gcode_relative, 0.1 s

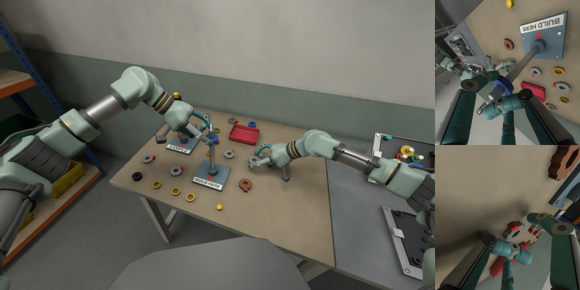R 557 -254 4, 39 55 -74, 43 60 67, 65, tips 0 28 102, 41 23 147, -41 24 147. L 535 -47 186, -18 -69 -70, 18 68 -71, 41, tips 0 -28 102, 25 -11 151, -27 -12 151. Base. Head -9 43. Camera 108 -15 554, 72 -11 -68, -15 -99 0

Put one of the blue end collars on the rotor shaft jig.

T1 G91 G1 X0.0 Y0.0 Z0.0 A0.0 B0.0 C0.0 S64.8
T2 G91 G1 X-0.3 Y0.2 Z-22.1 A0.0 B0.0 C0.0 S26.1
